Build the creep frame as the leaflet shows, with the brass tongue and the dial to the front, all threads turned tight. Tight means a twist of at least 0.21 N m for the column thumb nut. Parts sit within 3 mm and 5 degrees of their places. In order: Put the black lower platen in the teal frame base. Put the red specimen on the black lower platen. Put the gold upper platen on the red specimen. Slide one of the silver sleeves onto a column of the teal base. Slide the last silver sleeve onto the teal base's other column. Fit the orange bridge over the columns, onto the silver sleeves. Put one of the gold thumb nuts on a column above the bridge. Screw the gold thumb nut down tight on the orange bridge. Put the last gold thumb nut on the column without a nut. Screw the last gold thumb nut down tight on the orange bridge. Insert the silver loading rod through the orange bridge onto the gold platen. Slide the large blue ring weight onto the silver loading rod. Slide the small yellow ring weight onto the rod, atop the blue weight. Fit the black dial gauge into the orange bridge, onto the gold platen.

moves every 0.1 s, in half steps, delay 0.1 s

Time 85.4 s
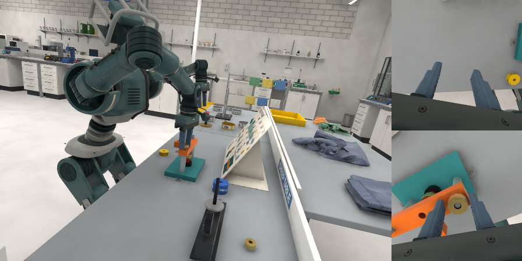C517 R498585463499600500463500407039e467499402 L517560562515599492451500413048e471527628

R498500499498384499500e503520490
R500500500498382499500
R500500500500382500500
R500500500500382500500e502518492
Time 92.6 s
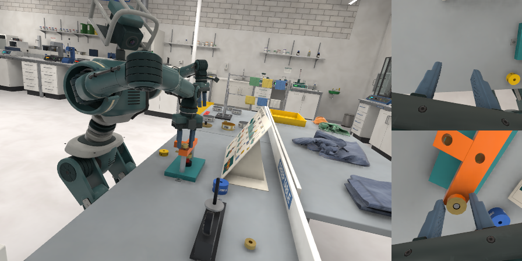C517 R498585463500600500590500544039e469512396 L517560562515599492451500413048e471527628

R500500500500382500500
R500502500500382500500e502512497
R500500500500384500500
R500500500500382500500
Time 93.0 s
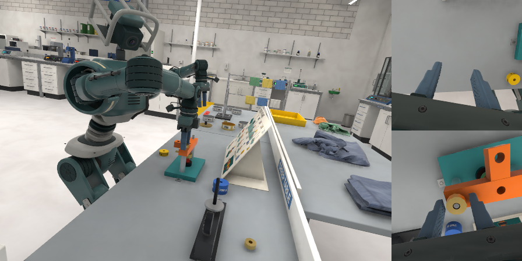C517 R498585463499600500514500599039e469515395 L517560562515599492451500413048e471527628

R500500500500382500500e503514499
R500500500498390499483
R500500500500430500500
R500500500500476500500
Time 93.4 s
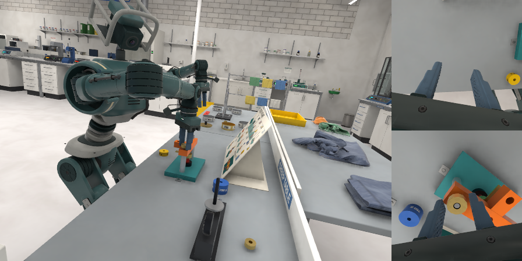C517 R498585463500600500443500582039e469518394 L517560562515599492451500413048e471527628

hold
hold
R500500500500500500500
R500500500500508500500
R500500500500548500500e499490502
